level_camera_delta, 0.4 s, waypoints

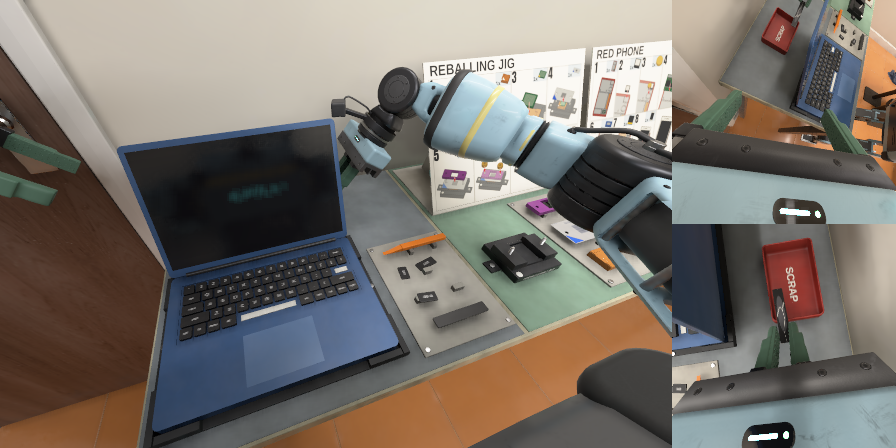R -3 323 455, -57 82 -12, -34 -10 93, 14. L -375 200 301, 67 71 22, 48 -18 -86, 110. Base. Head -19 44. Camera 388, 0 69 72, 100 0 0

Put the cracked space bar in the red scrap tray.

R432511510494487514486 L500500500 B500500500
